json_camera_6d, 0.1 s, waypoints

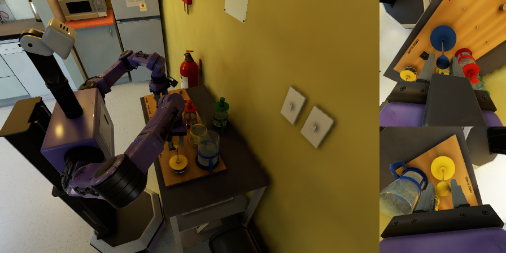R -57 73 832, 3 71 70, -100 3 1, 35. L -141 -130 1007, 3 71 70, 64 -55 53, 35. Base. Camera 818, -3 -71 -70
{"right": {"position": [-0.057, 0.073, 0.832], "rotation": [0.017, 0.701, -0.713, -0.999, 0.035, 0.010], "gripper": 0.035}, "left": {"position": [-0.141, -0.130, 1.007], "rotation": [-0.768, -0.435, 0.470, 0.640, -0.553, 0.533], "gripper": 0.035}, "base": [0.000, 0.000, 0.000]}

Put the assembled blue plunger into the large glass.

{"right": {"position": [-0.057, 0.063, 0.823], "rotation": [0.025, 0.701, -0.713, -0.999, 0.039, 0.003], "gripper": 0.035}, "left": {"position": [-0.142, -0.141, 0.997], "rotation": [-0.767, -0.435, 0.472, 0.641, -0.552, 0.534], "gripper": 0.035}, "base": [0.000, 0.000, -0.001]}
